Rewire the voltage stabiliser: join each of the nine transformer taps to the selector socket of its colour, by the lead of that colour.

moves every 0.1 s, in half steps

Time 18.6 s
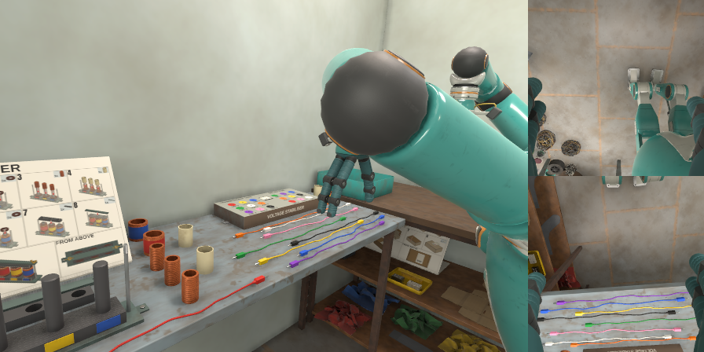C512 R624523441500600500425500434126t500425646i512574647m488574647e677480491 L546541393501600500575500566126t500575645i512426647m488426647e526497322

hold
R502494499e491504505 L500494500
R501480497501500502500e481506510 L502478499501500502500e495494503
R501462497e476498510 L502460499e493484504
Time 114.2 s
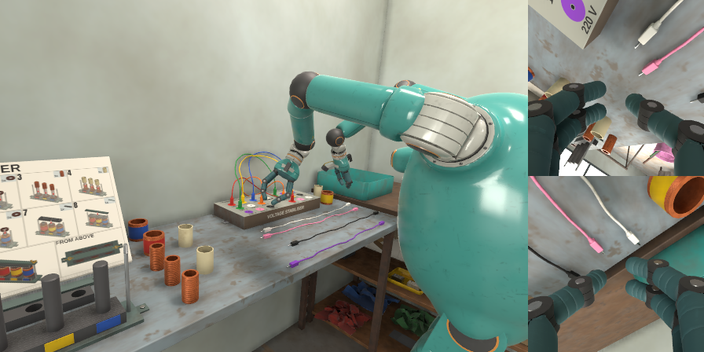C512 R593571563538584539474469592017t500483645i512517647m488516646e630477540 L511573494452581467587538469017t500517646i512483647m488484646e528486451

R539548493511490474500e475542500 L515550469471520502500
R530552493508492477500e481552503 L511552474476516501500
R522552495505494484500e484550504 L510550481480512501500
R514544497 L506542490
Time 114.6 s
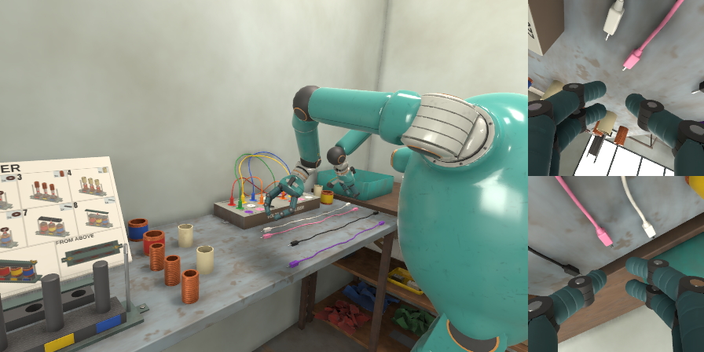C512 R600582562549574546463469588017t500483645i512517647m488516646e625487540 L514584488447574459582531452017t500517646i512483647m488484646e531494455

R506528499 L502528495
hold
R500502500500500500500
L500502500
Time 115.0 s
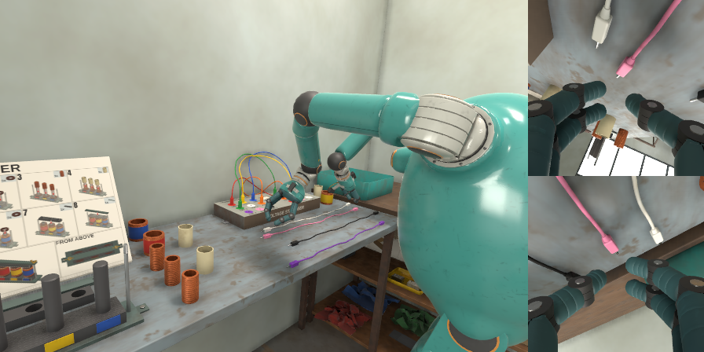C512 R601585562549573547463469587017t500483645i512517647m488516646e625490541 L514587487446573458581531451017t500517646i512483647m488484646e532496456

hold
hold
R506508506 L498508496
R513518511 L494518494500502500500
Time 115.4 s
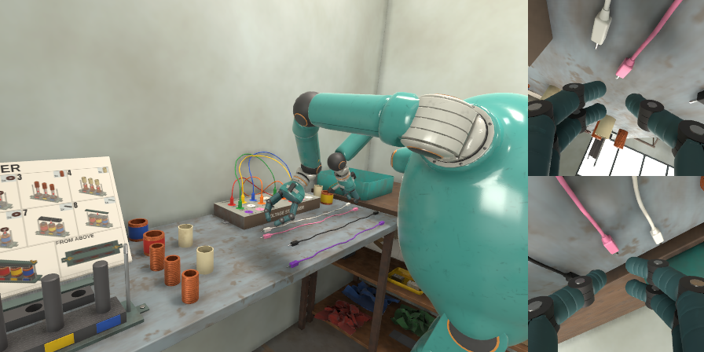C512 R601586563549573547463469587017t500483645i512517647m488516646e625490541 L514588487447574458581531451017t500517646i512483647m488484646e532497456

R517530516 L491532491
R517538518502502499500e510534510 L491538491501502502500
R515540515e513542511 L492538493
R511536508500502500500e511536508 L495532496500502500500
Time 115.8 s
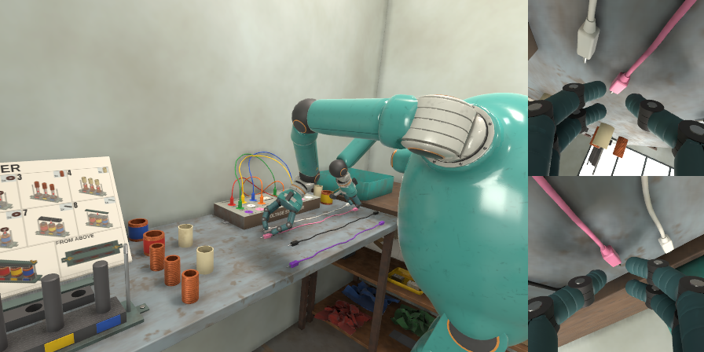C512 R605594566550573547463469588017t500483645i512517647m488516646e627497543 L512596485445573459580532450017t500517646i512483647m488484646e531502455

R504526503 L499522498
R500518500t500504500i500495500m500497500 L500516500t500495500i500504500m500503500
R500510500t500505500m500496500 L498512501500500500500i500505500m500504500
Ri500495500 L498512501t500496500i500505500
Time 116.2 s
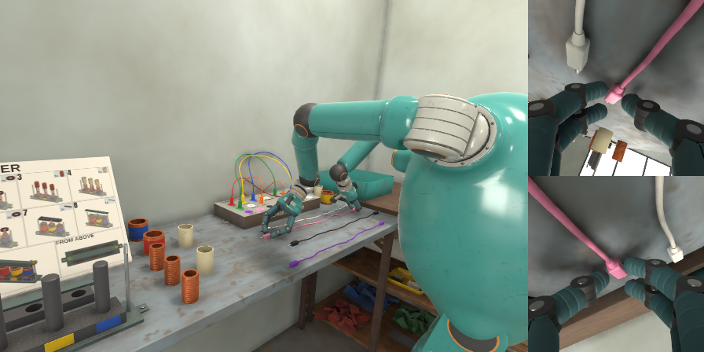C512 R606597566550573546464469588010t500487645i512514647m488514646e627500543 L512598485445573459580532449010t500512645i512485647m488486646e532504456

R499506503t500503501i500494500m500496501 Lt500497501i500505500m500504500
Rt500498501i500499500m500496501 Lt500503501i500501500m500504500
Rm500495500 L496506502m500504500
Rm500494499 Li500500499m500504500
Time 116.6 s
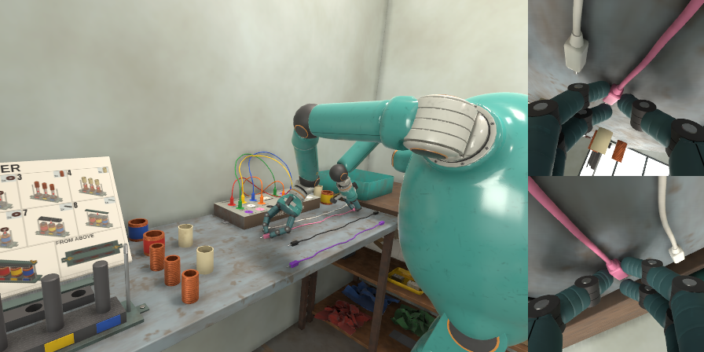C512 R606597566550573546464469588005t500489645i512513647m488510647e627501543 L512598485445573459580532449005t500510644i512487647m488490646e532504456

Rt500499500i500497499m500498499 Lt500503501m500504500
Rt500513495i500487495m500490495 Lm500504500
R497502504t500525486i500477489m500481490 Lt500498499i500505498m500504498
Rt500533478i500469483m500475485 Lt500484492i500517493m500513493
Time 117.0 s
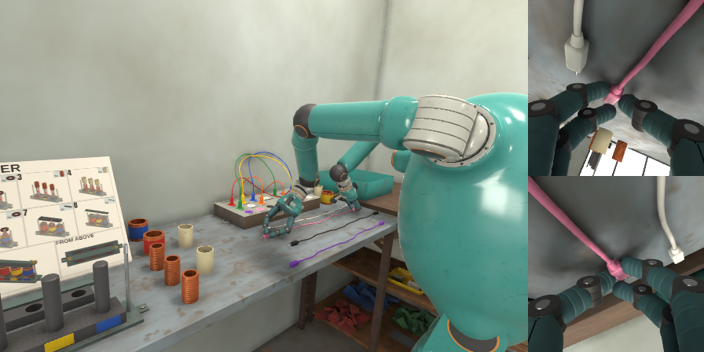C512 R606597566550573546464469588000t500492644i512512647m488501643e627501543 L512598485445573459580532449004t500511644i512486646m488493646e532504456

Rt500529480m500481488 Lt500472483i500526488m500522487
Ri500468482 Lt500470479i500528485m500524486
Lt500473482i500529485
Rt500527482 Li500530484
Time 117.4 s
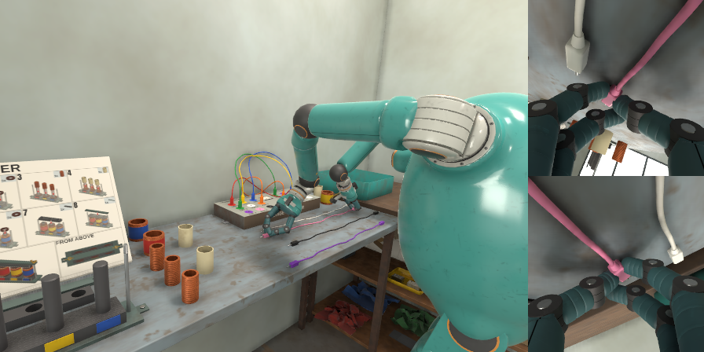C512 R606597567550573546464469588000t500494642i512513647m488497641e627501543 L512599485445573459580532449000t500506642i512487646m488502642e532504456

R498488501i500467482 L498490501m500516490
R498470501 L498472501
R495442503498502508500t500524485i500469484m500487493 L495442503507496496500t500477486i500528486m500513492
R493420504494506519500t500519489i500473486m500491495 L492420502518492491500t500482491i500524489m500509495
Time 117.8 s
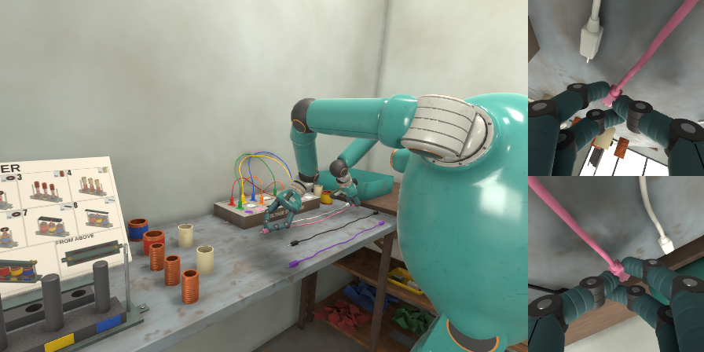C512 R605591567549574546465469588000t500494642i512513647m488497641e630495544 L511593485446574460581532451000t500506642i512487646m488503642e530499454

R488414507491510525500t500513494i500477490m500495498 L488416502525490487500t500488494i500520491m500505497e463414452
R483426507488510529500t500509496i500481491m500498499 L486426503526488484500t500492496i500516493m500502499
R480438509486510530500e557450509 L483438507527486483500t500491496
R480444509489512531500t500511495i500481492 L482446509530486484500
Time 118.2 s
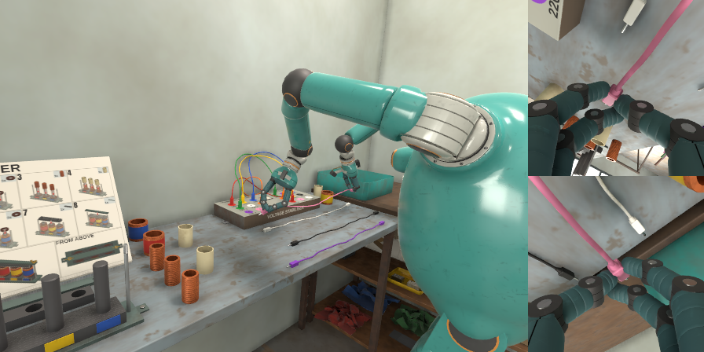C512 R601575568535587536478470593000t500492644i512513647m488499643e643482547 L508576487458586472588531464000t500507643i512487646m488501643e522483443

R476450506487512532500 L481452508530486484500
R476460506487512532500 L481458508530486484500
R472466508487512532500 L481464510530488484500
R472466508487510532500 L481468510529488482500
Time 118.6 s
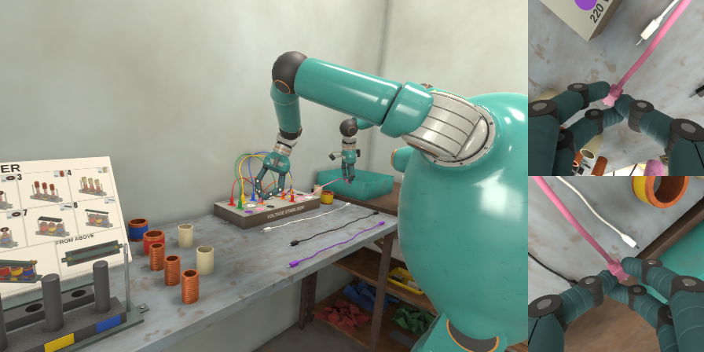C512 R595565569516595526493475597000t500492644i512512647m488499643e653478549 L505567489470595489594527480000t500507643i512487646m488501643e515477429

R472470506486510530500 L481472510528486481500
R472476506485512528500 L481476512528486481500
R470480507483512527500 L481480512525486480500
R467482506483512527500 L481482515525484478500
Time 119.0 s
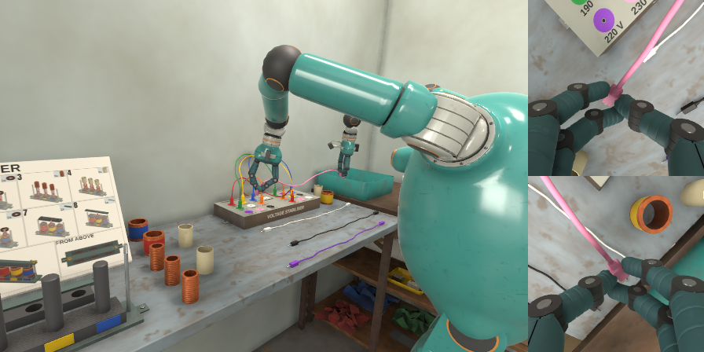C512 R588559570496599514506486599000t500492644i512512647m488499643e660478550 L501561492485599507599515495000t500507643i512487646m488501643e510477418

R462484504482514525500 L484486517524484476500
R460488501479514525500e504510503 L488488520524484476500
R455492497479514525500 L490492524522484477500
R452496494481514524500 L496496527522484477500
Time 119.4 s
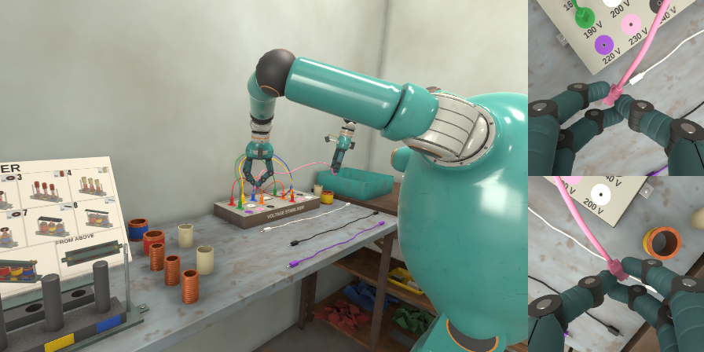C512 R579556570478598501517502598000t500492644i512512647m488499643e661480550 L498558497500597523600498508000t500507643i512487646m488501643e507480412

R447502490481516524500 L500502530522482477500
R442504485482516525500 L503502535522480477500
R440508480483516527500i500480491m500496498 L509506538523480479500
R438512476485518526500 L513512541525480482500
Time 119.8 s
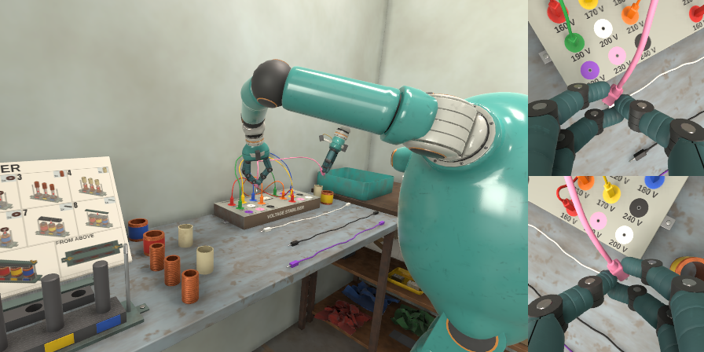C512 R566557567460591492527520594000t500492644i512512647m488499643e659486552 L499558505512591539596479521000t500507643i512487646m488501643e505486410

R437518475487518527500 L516518543526480484500e494520497
R436524473491516530500e488524504 L518524543527482488500
R445532477496514531500t500513494i500479490m500495497e493522504 L515530537530484493500
R455530483503512535500i500480491m500496498e501518502 L511528530534486500500
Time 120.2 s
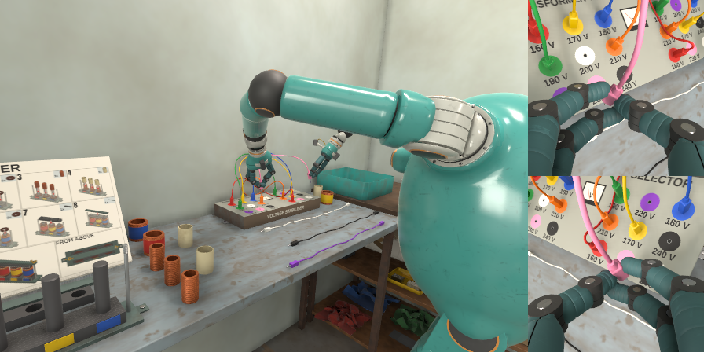C512 R552561562441580492532533589000t500492644i512512647m488498643e657491553 L503563514513580558590466528000t500507643i512487646m488501643e504491410

R470540486511508530500t500516492i500477488m500493496 L508540519531490506500t500489495i500517493m500505498
R477542492518504525500t500518490i500475487m500491495 L502542512525496514500t500487494i500519492m500507497
R487540493514500518500t500512494i500479490m500496498 L502542508516500514500t500490495i500517493m500504498
R494536497509498509500t500511495i500480491 L500536504510502510500t500489495m500504498
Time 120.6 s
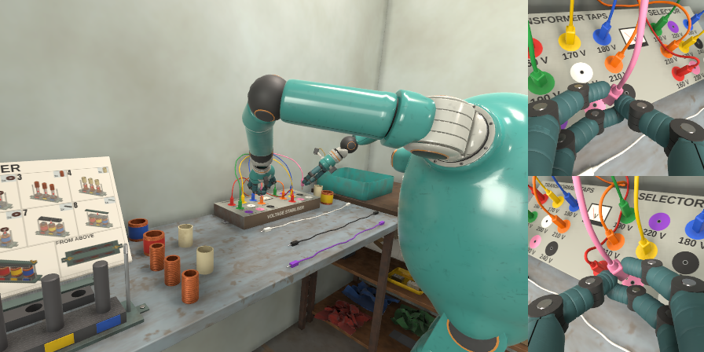C512 R547570560427569501530530590000t500493644i512512647m488498642e654492552 L503571518504569572591467526000t500507643i512487647m488501643e504492411

R498524501505500504500e488506499 L501522502
R498510501 L500510500
R500502500500500500500
hold
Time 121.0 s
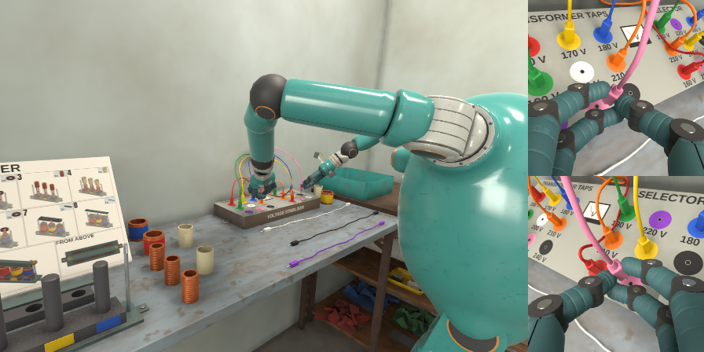C512 R547573560426567502529529591000t500492644i512512647m488498642e652493552 L504574518504568574592469524000t500507643i512487647m488501643e504492413

hold
hold
hold
hold
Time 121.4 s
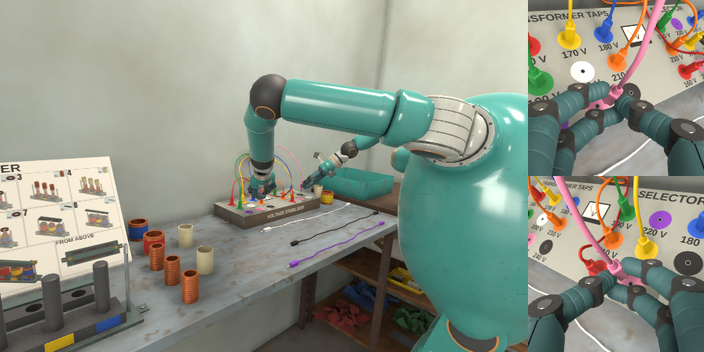C512 R547573560426567502529529591000t500492644i512512647m488498642e652493552 L503574518503568574592469524000t500507643i512487647m488501643e504492413

hold
R502506499 L497506499500502504500
R501514497 L497512499499506507500
R501524497499500498500e496520502 L498516501499506507500
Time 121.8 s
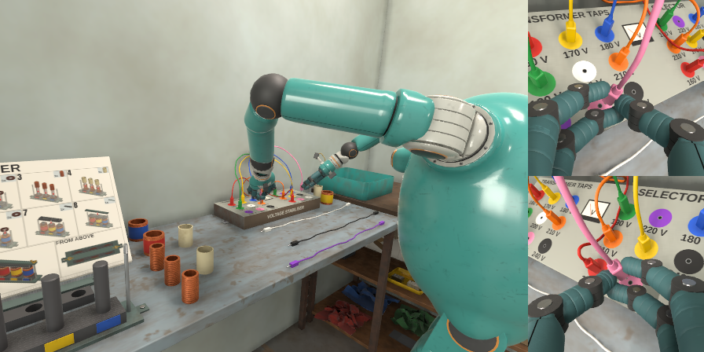C512 R547574559426567502529529591000t500492644i512512647m488498642e652494552 L503575518503568573593471523000t500507643i512487647m488501643e505492414

R500526500e502530504 L497520499497504504500
R500522500 L498516501
R500516500 L500516500
R500512500 L501512502e506492515
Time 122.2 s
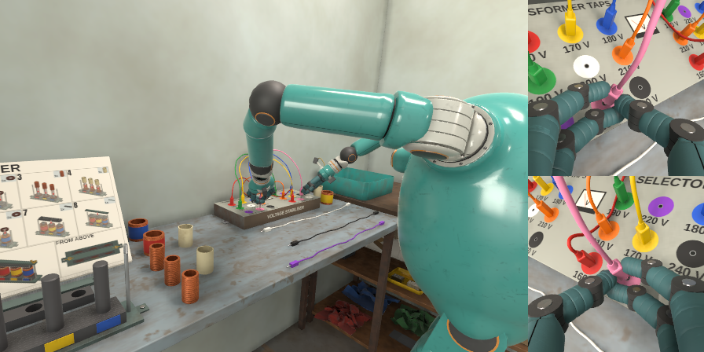C512 R547579559427568502529529591000t500492644i512512647m488498642e652498553 L503579518503569573594473521000t500507643i512487647m488501643e504495414

R500514500 L500514500e506492515
R500516500 L500514500e502504508
R500514500 L500514500e501512502
R500514500 L500514500t500487494i500519492m500506497e499510503
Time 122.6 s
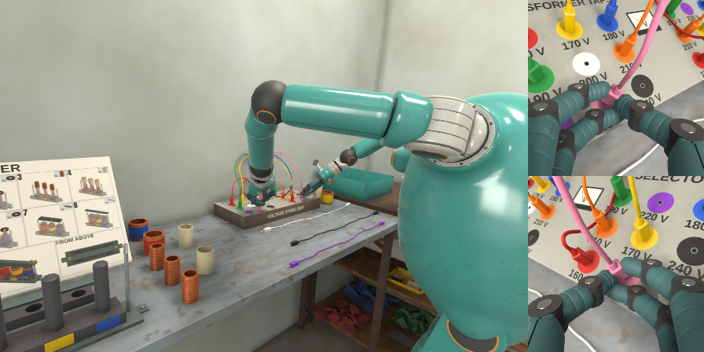C512 R547581559426568502529529591000t500492644i512512647m488498642e652500552 L503581518503568573594473521000t500507643i512487647m488501643e505495416

Rt500515493i500477489m500494497 Lt500484492i500522490m500509495e499506503
Rt500519490i500474486m500491495 Lt500481489i500524488m500511493e498504501
Rt500522487i500472484m500489493 L500504500t500477487i500527486m500513492e500502500
R500502500t500525485i500469482m500487492 Lt500475484i500529484m500515490e500502500
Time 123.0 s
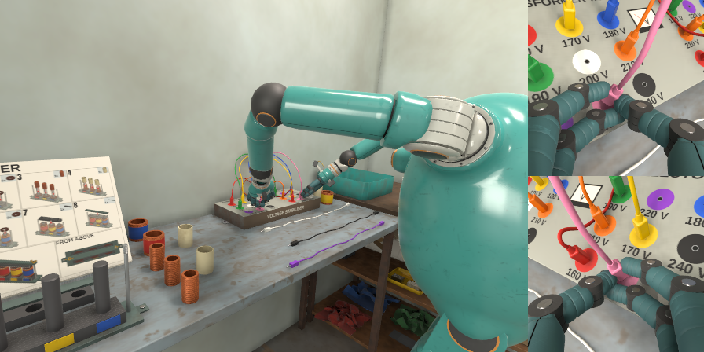C512 R547582559426568502529529591000t500492644i512512647m488497642e651501553 L503582518503568573594473521000t500507643i512487646m488503642e505496417

Rt500528482i500467480m500485490 Lt500472481i500532482m500517489e500500500
Le500502500
Rm500486491 Lt500473482
Rt500528482i500465479m500485491
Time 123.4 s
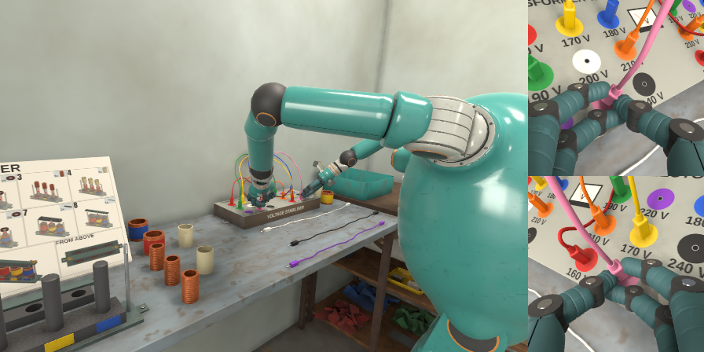C512 R547582559426568502529529591000t500493643i512512647m488495641e651501552 L503582518503569573594473521000t500506643i512487646m488504641e505496417

hold
hold
hold
hold
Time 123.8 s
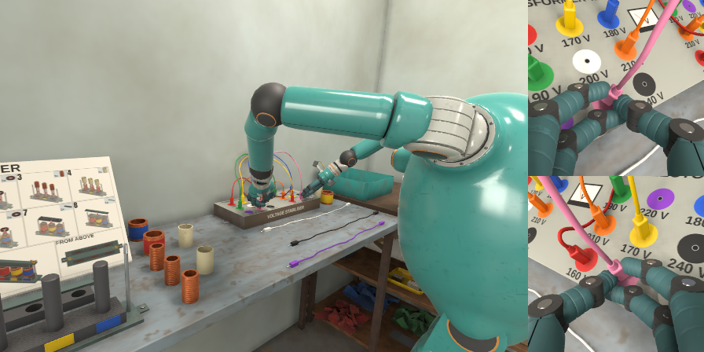C512 R547582559426568502529529591000t500493644i512512647m488495641e651501552 L503582518503569573594473521000t500506643i512487646m488504641e505496416

hold
hold
hold
R500510500 L500512500e498510501
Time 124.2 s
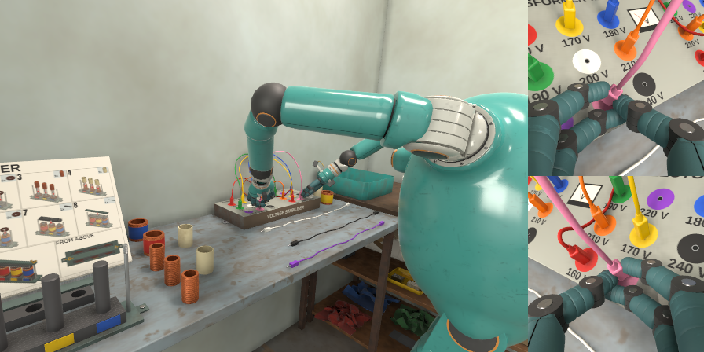C512 R547582559426568502529529591000t500493644i512512647m488495641e651501552 L503582518503569573594473521000t500506643i512487646m488504641e505496416

R500518500 L500520500e497518499
R500524500 L501526497e496524497
R500528500 L499532498e496526497
R500528500 L499534498e498524501
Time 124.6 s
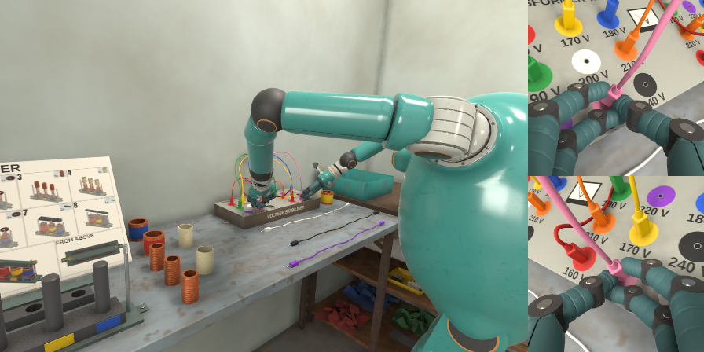C512 R547584559425567502529529591000t500493643i512512647m488495641e651503552 L503584518503568574594473521000t500506642i512487646m488504641e505499416

R503528501 L500536496t500472480i500530484e499522503
R503530501t500531479i500468483m500486490 L499530498e499516503
L499530498496500500500
R503530501 L499530498
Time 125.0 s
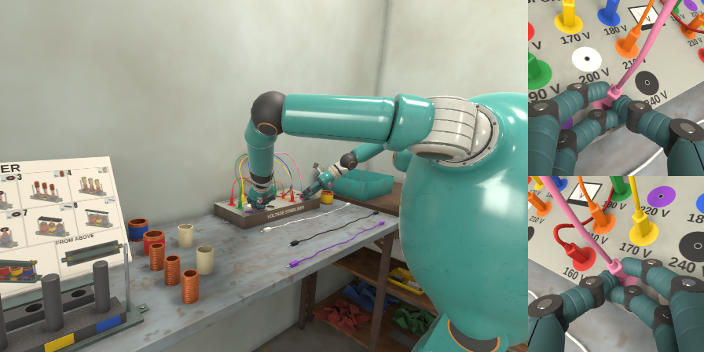C512 R547584559425566502528529591000t500493643i512512647m488495641e651504552 L503584518503567574594474520000t500505642i512487646m488504641e505501416

R503530501
hold
hold
hold
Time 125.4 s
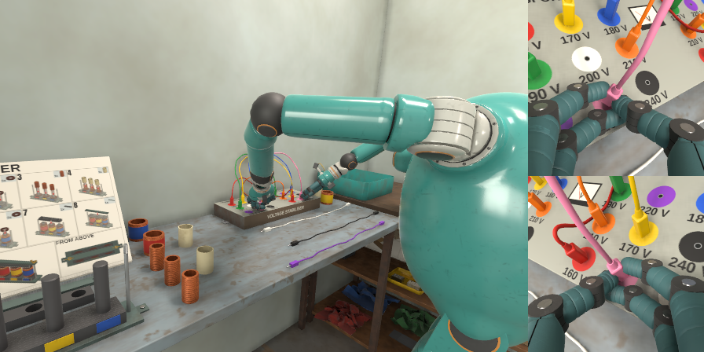C512 R546584559425566502528529591000t500494643i512512647m488495641e651504552 L503585518503567574594474520000t500505642i512487646m488504641e504501415

hold
hold
hold
hold
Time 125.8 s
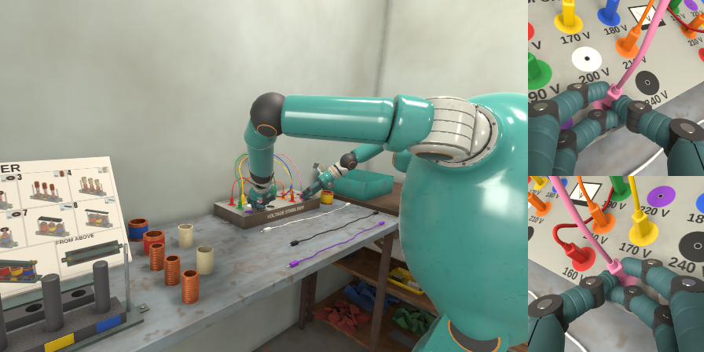C512 R546584559425566502528529591000t500494643i512512647m488495641e651504552 L503585518503567574594474520000t500505642i512487646m488504641e504501415

hold
hold
R503520501 L499520498
R503512501 L499512498
R503506501 L499506498e497502495
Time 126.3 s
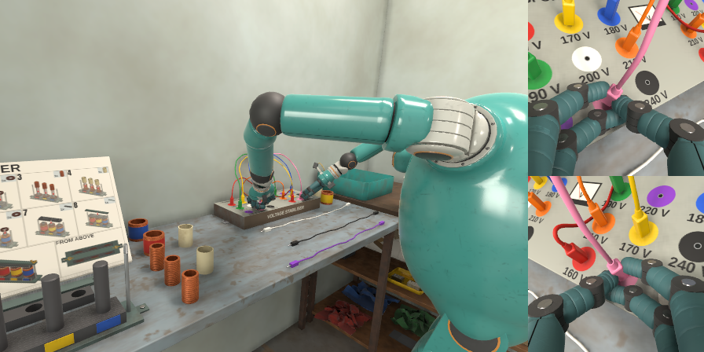C512 R547584559425566502529529591000t500494643i512512647m488495641e651504553 L503584518503567574594474521000t500505642i512487646m488504641e504501415

R503502501 L499500498e498504492
R503498501 L499498498
R503496501 L499496498
L499496498
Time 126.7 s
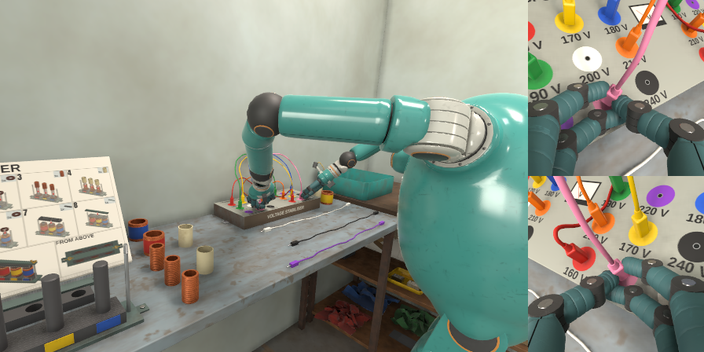C512 R547583559427568502529529591000t500494643i512513648m488495641e652502553 L503584518503569573594474521000t500505642i512486647m488504641e503501414

Ri500466481m500485490
R502498499
hold
R502500499 L501500497
